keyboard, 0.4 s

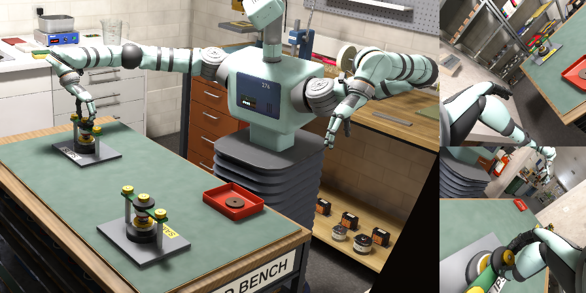R -392 631 1618, 0 100 -1, 80 -1 -61, 32, tips 13 18 105, 20 63 105, 5 62 105. L 332 485 1224, 0 100 0, 65 0 76, 81, tips 13 10 103, 18 -89 104, 3 -90 105. Camera 767, 3 40 92, 100 -7 0

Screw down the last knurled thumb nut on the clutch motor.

R> e11 x12 thumb 0 5 0 index 0 -5 0 middle 0 -4 0 L> d1
